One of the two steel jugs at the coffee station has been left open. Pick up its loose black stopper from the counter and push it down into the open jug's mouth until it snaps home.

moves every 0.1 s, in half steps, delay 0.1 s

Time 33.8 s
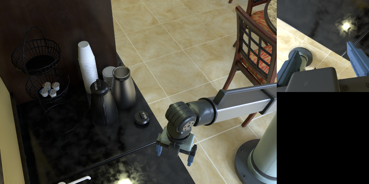C548 R526708361500600500407500537094e546661373

hold
R498502504500506502500
R495508512498514504500
R491518529498528504500
R487526547498542500500
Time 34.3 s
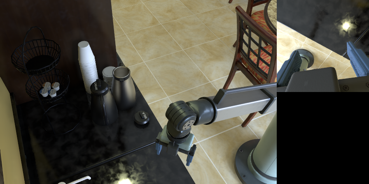C548 R526709363498600499410499543094e546661374

R483536565500554498500
R480542574500560496500
R480546580502562496500
R477548584500564498460
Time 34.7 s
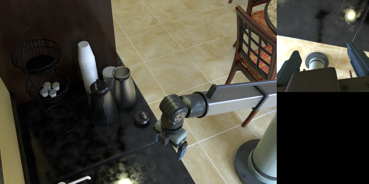C548 R522717376500600499433500574094e544667385

R478548582500564500460
R477546584500566500460
R476546582500564500500
R478546580500562500500
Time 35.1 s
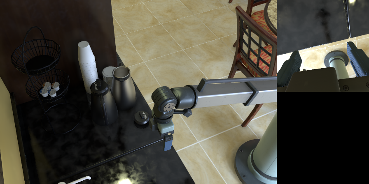C548 R517727393500600500473500596094e540677400

R478548582502564500500
R477548584502564500500
R476546580500562500466
R475548584500564500500
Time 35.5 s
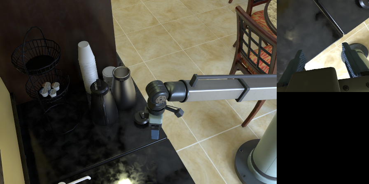C548 R513737410500600500518500598071e536685415

R478546578500564500500
R478546580500564500500
R478548580500562500500
R480548580502562500500
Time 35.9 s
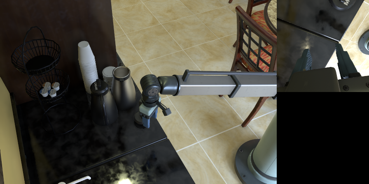C548 R508746427500600499560500580050e532694431

R478548580502560500500
R478548576500558500500
R481544568500548500500
R486536557500534502500
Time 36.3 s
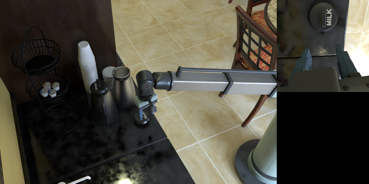C548 R504756443501600500588500548050e528703445

R488526541502518502500
R493516527500508500500
R497508512
hold
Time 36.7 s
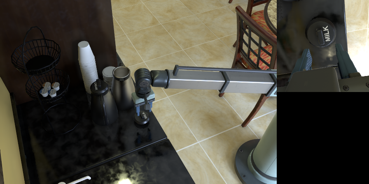C548 R502761451500600500593500537050e526709454

R500500500
R500500500
hold
R498506502
R493514507
R491528511
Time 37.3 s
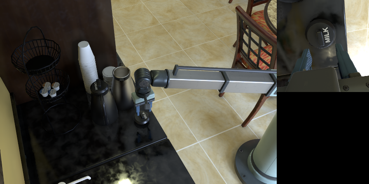C548 R501762451500600500593500537050e526709454

R488542515500498500500
R491548513
R495544510500498500460
R500532502500500500460
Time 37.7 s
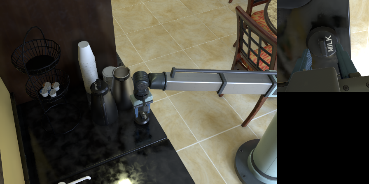C548 R499769454500600500592500538050e524716457

R500522500500500500460
R500510500
R500504502500500500460
R500500500500500500467
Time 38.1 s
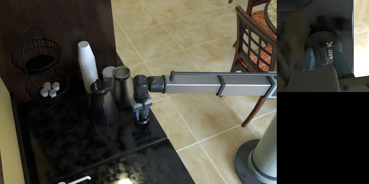C548 R499774454500600500592500538033e524720457

R500500500
hold
hold
hold
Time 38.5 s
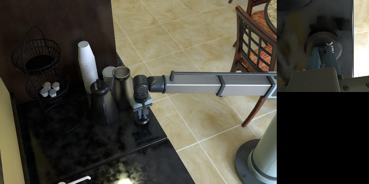C548 R499774454500600500592500538013e524721457

hold
R500492500
R500480500
R498460502
R496442504
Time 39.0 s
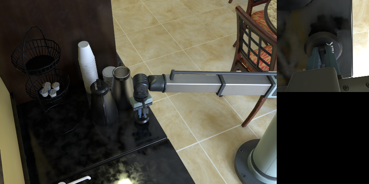C548 R499772454500600500592500538013e524719457

R495422508
R495406510
R493396511
R491390511
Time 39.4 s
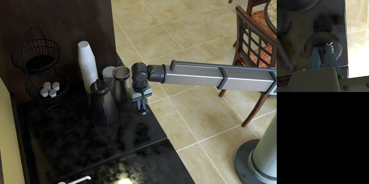C548 R498755456500600500592500538013e523705458

R489390513
R486390517
R483394524
R479398532
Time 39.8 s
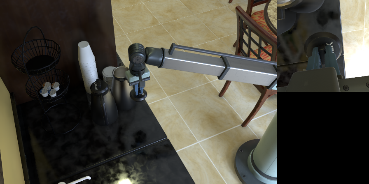C548 R496732459500600500592500538013e520685461

R467412547
R455426562
R444460577
R441484582
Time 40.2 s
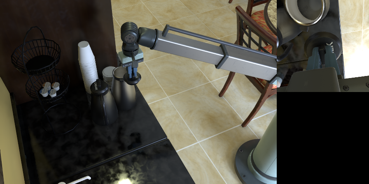C548 R488715469500600499592500539013e513668469

R444506579
R455512564
R467514547
R481510528
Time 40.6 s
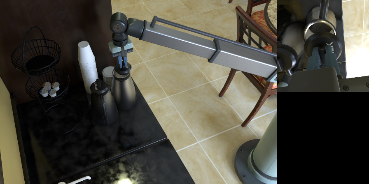C548 R478716484500600499592500539013e502667483

R491506511
R498504504
hold
hold
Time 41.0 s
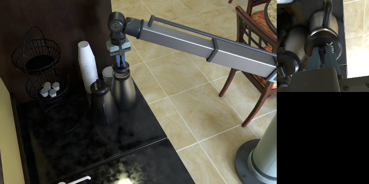C548 R476717487500600500592500538013e499668486

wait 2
R500506498
R501514494
R501526494
R500530496
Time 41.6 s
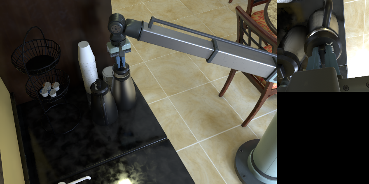C548 R476719486500600500592500538013e500669486

R500530500
R500524500
R500516500
R500510500
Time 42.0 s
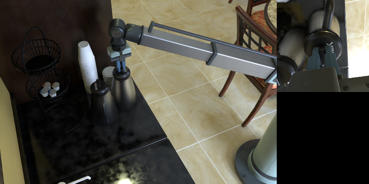C548 R476725486500600500592500538013e500675485

hold
R500504500
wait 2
R500510500
R500514500
R500520500
R500524500
hold
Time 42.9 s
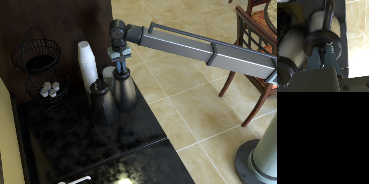C548 R476725486500600500592500538013e500676486

hold
R500516500
R500508500
R500502500
R500498500
hold
hold
R500498500500500500513
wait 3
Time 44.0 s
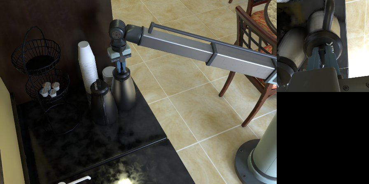C548 R476725486500600500592500538013e500676486

hold
hold
R500494500500500500540
R500486500500500500540
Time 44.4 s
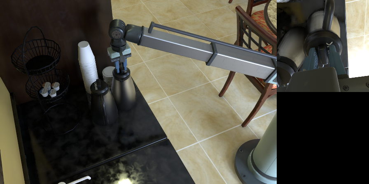C548 R476725486500600500592500538030e500675486

R500470500500500500540
R500450500500500500540
R500436500500500500540
R500430500500500500532
